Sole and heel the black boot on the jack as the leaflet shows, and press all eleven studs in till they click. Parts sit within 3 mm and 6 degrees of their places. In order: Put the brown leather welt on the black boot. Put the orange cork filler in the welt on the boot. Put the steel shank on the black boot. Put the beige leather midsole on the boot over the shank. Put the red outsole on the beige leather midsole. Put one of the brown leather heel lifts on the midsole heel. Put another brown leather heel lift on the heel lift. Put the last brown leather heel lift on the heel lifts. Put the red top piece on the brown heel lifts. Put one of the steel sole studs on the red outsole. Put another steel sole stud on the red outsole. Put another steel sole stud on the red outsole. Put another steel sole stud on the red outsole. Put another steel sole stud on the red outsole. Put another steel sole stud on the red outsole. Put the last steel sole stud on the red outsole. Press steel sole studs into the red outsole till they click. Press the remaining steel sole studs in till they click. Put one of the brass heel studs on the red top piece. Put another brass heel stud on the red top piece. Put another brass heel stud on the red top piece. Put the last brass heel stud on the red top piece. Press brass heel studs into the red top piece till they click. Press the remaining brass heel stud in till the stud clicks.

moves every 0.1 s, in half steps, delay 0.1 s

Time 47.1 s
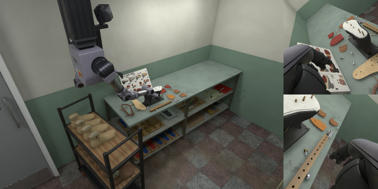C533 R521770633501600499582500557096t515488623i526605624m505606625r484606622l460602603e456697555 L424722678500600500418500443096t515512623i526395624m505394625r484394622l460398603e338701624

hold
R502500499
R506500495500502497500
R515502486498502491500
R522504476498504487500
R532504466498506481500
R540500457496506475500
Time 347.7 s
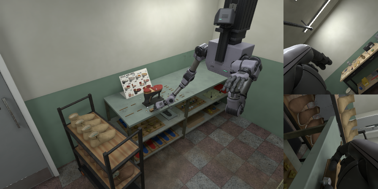C533 R528807644453577544420484442016t515525608i523567610m505544574r489540566l473537559e616711658 L611627445460575448562564545096t515512623i526395624m505394625r484394622l460398603e650686485

hold
hold
hold
R498502501
R498506501
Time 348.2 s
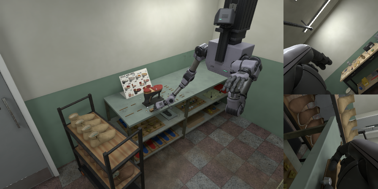C533 R528807644453577544420484442016t515525608i523567610m505544574r489540566l473537559e616711657 L611627445460575448562564545096t515512623i526395624m505394625r484394622l460398603e650686485

R497506500
R498504501
hold
hold
Rt500500501
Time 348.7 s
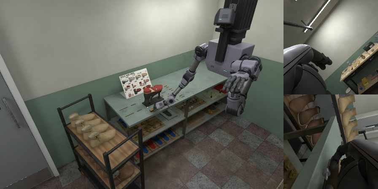C533 R527808644453577544420484443016t516525608i523567610m505544574r489540566l473537559e615711657 L611627445460575448562564545096t515512623i526395624m505394625r484394622l460398603e650686485

Rt500502501i500497500
Rt500504501i500495500
Rt499504500i500499500
Ri500502500
Rt499503500
hold
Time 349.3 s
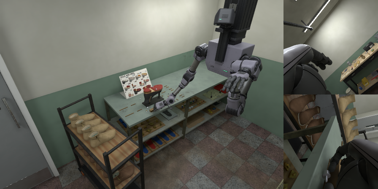C533 R528808644453577544420484443011t516529609i523565610m505544574r489540566l473537559e615711657 L612627445460575448562564545096t515512623i526395624m505394625r484394622l460398603e650686485

Rt499503500
Rt499503500
Rt499503500
hold
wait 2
Rt499502500
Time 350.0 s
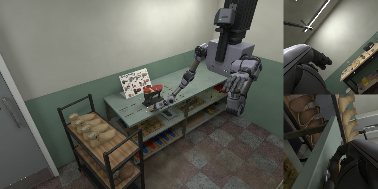C533 R528808644453577544420484443007t516533609i523567610m505544574r489540566l473537559e615711657 L612627445460575448562564545096t515512623i526395624m505394625r484394622l460398603e650686485

hold
hold
Rt499502500
hold
hold
hold
Rt500502500
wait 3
Rt499501500
hold
hold
Rt499502500
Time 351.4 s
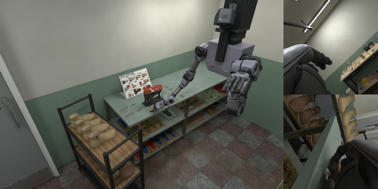C533 R528808644453577544420484443004t516537609i523567610m505544574r489540566l473537559e615711657 L612627445460575448562564545096t515512623i526395624m505394625r484394622l460398603e650686485

hold
Rt500498499i500498499
Rt500501498i500495498m500500498r500500497l500501498
Rm500500497l500500497
Rm500500497r500500497
Rm500500497r500500497l500500498
Ri500499500m500500497r500500497l500500498
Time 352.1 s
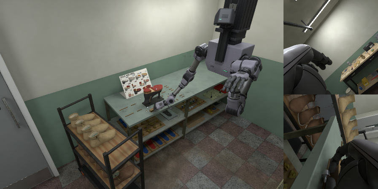C533 R527808644453577544420484443000t516538607i522562608m505544571r489540563l473537556e615711657 L611627445460575448562564545096t515512623i526395624m505394625r484394622l460398603e650686485

Rt500501500i500499500m500500497r500500497l500500498
Ri500499500m500500497r500500497l500500498
Rt500501500i500498500m500500497r500501498l500501498
Rt500501500m500500497r500501498
R500500500t499500501i500500501m500500499l500501499
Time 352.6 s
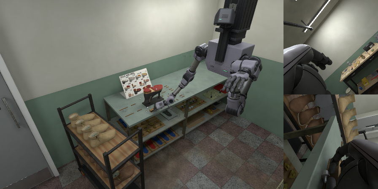C533 R527808644453577544420484442000t516539607i522561608m505544566r488541559l473538553e615711657 L611627445460575448562564545096t515512623i526395624m505394625r484394622l460398603e650686485

Rm500500501r500500501l500501500
Ri500500501m500500502l500500501
Rt500501500i500499500m500500502r500500502
Rl500500501
hold
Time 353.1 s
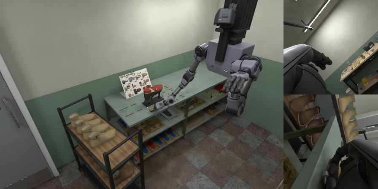C533 R527808644453577544420484442000t516539607i522560609m505544567r488541560l473539554e615711657 L611627445460575448562564545096t515512623i526395624m505394625r484394622l460398603e650686485

Rt500501500
Ri500499500
hold
hold
Rt500499500i500500499m500500501r500500501l500500501
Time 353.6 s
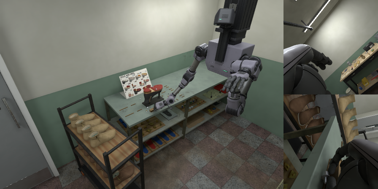C533 R527808644453577544420484442000t516540607i522560609m505544567r488541560l473539554e615711657 L611627445460575448562564545096t515512623i526395624m505394625r484394622l460398603e650686485

Rt499492501i500504500m500499504r500499503l500499503
Rt500487501i501507501m500500506r500499505l500499504
Rt499486501i500507501r500499505l500499504
Rt499488501m500500503
Rt499491501
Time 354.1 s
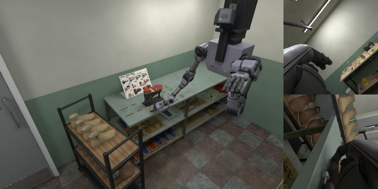C533 R527808644453577544420484442013t516527608i523567610m505544574r489540566l473538559e615711657 L611627445460575448562564545096t515512623i526395624m505394625r484394622l460398603e650686485

hold
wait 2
Rt499499500
R501496502
R500490500t498500500
R500476500
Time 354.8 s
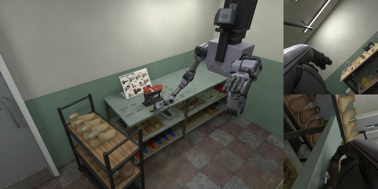C533 R527808644453577544420484443018t516522608i523567610m505543574r489540566l473538559e615711657 L611627445460575448562564545096t515512623i526395624m505394625r484394622l460398603e650686485

R496460501t499501500
R487444510t499502500
R473434518t500502500
R465460524t501502500
R464498525
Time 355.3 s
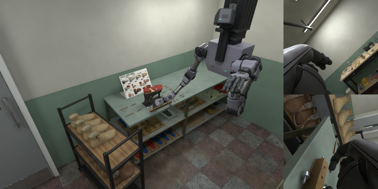C533 R525797646454577544420484442017t514524608i523567610m505543574r489540566l473538559e620709664 L611627445460575448562564545096t515512623i526395624m505394625r484394622l460398603e650686485

R472522519
R483524511
R494516505
hold
hold
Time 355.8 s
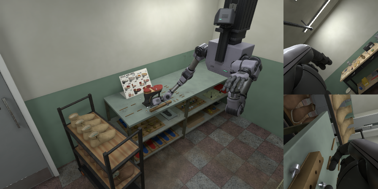C533 R519799650453577544420484442015t516525608i523567610m505543574r489540566l473538559e613708663 L611627445460575448562564545096t515512623i526395624m505394625r484394622l460398603e650686485

R500500500
hold
R503484498499502498500
R508462494498506497500
R519450488494510495500
R525448483490512493500
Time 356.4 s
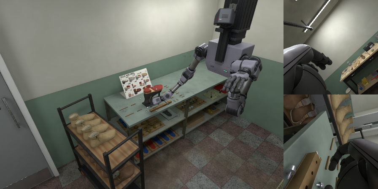C533 R519795649455578544419485444015t516525608i523567610m505543574r489540566l473538559e616708664 L611627445460575448562564545096t515512623i526395624m505394625r484394622l460398603e650686485

R530470480490514490500
R533522480490516490500
R528566481491514492500
R519576485492510493500
R511566492495506496500
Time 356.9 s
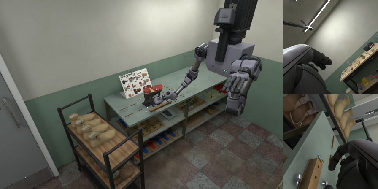C533 R527796645467585541411487456015t516525608i523567610m505543574r489540566l473538559e624710661 L612627445460575448562564545096t515512623i526395624m505394625r484394622l460398603e650686485

R505556496496504498500
R503544500
R501526502
R501516502499500498500
hold
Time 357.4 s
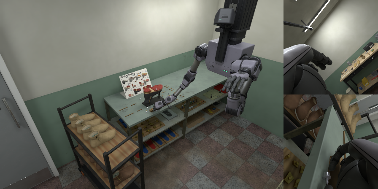C533 R529809644469586540410487459015t516525608i523567610m505543574r489540566l473538559e617712655 L611627445460575448562564545096t515512623i526395624m505394625r484394622l460398603e650686485

hold
hold
hold
hold
R498504501
R498506501
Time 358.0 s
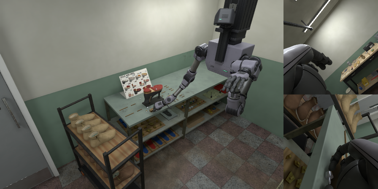C533 R529810644470587540410487459015t516525608i523567610m505543574r489540566l473538559e616712655 L611627445460575448562564545096t515512623i526395624m505394625r484394622l460398603e650686485

R498506501
R500506500
R500500500
hold
hold
